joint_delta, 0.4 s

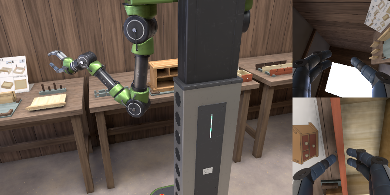R joints 20 34 68 15 -66 156, 704 -414 877, 0 0 -100, -100 -4 0, 21, tips 0 -19 144, 12 19 145, -12 19 146. L joints 55 0 135 1 -71 0, 391 664 1182, 56 79 26, 15 21 -97, 40, tips 0 29 145, 12 -28 147, -12 -28 147. Torso joints 609. Base. Camera -927 416 1489, 89 -18 -41, -22 -97 -5

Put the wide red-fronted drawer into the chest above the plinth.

R500496482503523493493t500503502i500495501m500495501 Li500500500m500500500 B500500500
